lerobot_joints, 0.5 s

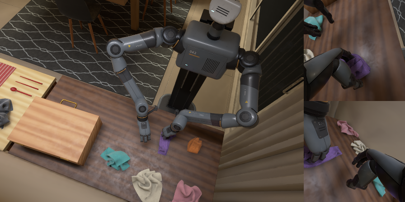R joints 65 72 -111 113 3 -24 89, 507 -169 900, 2 1 -100, 87 50 2, 52, tips 17 13 124, 27 81 125, 6 81 125, -16 81 121. L joints 73 31 -109 102 58 -48 43, 412 -13 838, -24 38 -89, -48 75 45, 62, tips 17 -8 124, 27 -86 125, 6 -87 124, -16 -85 121. Torso joints 773. Base. Camera 861 -95 2074, -45 -9 -89, -34 94 8
{"right_j1.pos": 65.4, "right_j2.pos": 71.7, "right_j3.pos": -111.0, "right_j4.pos": 112.7, "right_j5.pos": 2.7, "right_j6.pos": -23.7, "right_j7.pos": 89.3, "right_grip.pos": 54, "right_thumb_x.pos": 16.8, "right_thumb_y.pos": 12.6, "right_thumb_z.pos": 123.6, "right_index_x.pos": 26.6, "right_index_y.pos": 80.6, "right_index_z.pos": 124.6, "right_middle_x.pos": 5.6, "right_middle_y.pos": 81.2, "right_middle_z.pos": 124.6, "right_ring_x.pos": -15.6, "right_ring_y.pos": 80.9, "right_ring_z.pos": 120.8, "left_j1.pos": 73.4, "left_j2.pos": 31.0, "left_j3.pos": -108.7, "left_j4.pos": 102.5, "left_j5.pos": 58.4, "left_j6.pos": -47.6, "left_j7.pos": 43.1, "left_grip.pos": 65, "left_thumb_x.pos": 17.1, "left_thumb_y.pos": -8.0, "left_thumb_z.pos": 123.9, "left_index_x.pos": 27.1, "left_index_y.pos": -86.0, "left_index_z.pos": 124.7, "left_middle_x.pos": 5.6, "left_middle_y.pos": -87.1, "left_middle_z.pos": 124.1, "left_ring_x.pos": -16.0, "left_ring_y.pos": -85.2, "left_ring_z.pos": 121.1, "t1.pos": 772.9, "forward.pos": 0.0, "left.pos": 0.0, "turn_left.pos": 0.0}

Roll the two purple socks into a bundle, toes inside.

{"right_j1.pos": 65.4, "right_j2.pos": 71.7, "right_j3.pos": -111.0, "right_j4.pos": 112.8, "right_j5.pos": 2.7, "right_j6.pos": -23.8, "right_j7.pos": 89.3, "right_grip.pos": 54, "right_thumb_x.pos": 16.9, "right_thumb_y.pos": 12.8, "right_thumb_z.pos": 123.5, "right_index_x.pos": 27.0, "right_index_y.pos": 80.8, "right_index_z.pos": 124.6, "right_middle_x.pos": 5.6, "right_middle_y.pos": 81.3, "right_middle_z.pos": 124.5, "right_ring_x.pos": -16.0, "right_ring_y.pos": 81.1, "right_ring_z.pos": 120.9, "left_j1.pos": 71.4, "left_j2.pos": 38.1, "left_j3.pos": -108.7, "left_j4.pos": 109.4, "left_j5.pos": 45.7, "left_j6.pos": -42.7, "left_j7.pos": 49.5, "left_grip.pos": 63, "left_thumb_x.pos": 17.1, "left_thumb_y.pos": -8.2, "left_thumb_z.pos": 123.9, "left_index_x.pos": 27.1, "left_index_y.pos": -85.0, "left_index_z.pos": 124.7, "left_middle_x.pos": 5.6, "left_middle_y.pos": -85.6, "left_middle_z.pos": 124.2, "left_ring_x.pos": -16.5, "left_ring_y.pos": -85.4, "left_ring_z.pos": 121.2, "t1.pos": 773.2, "forward.pos": 0.0, "left.pos": 0.0, "turn_left.pos": 0.0}
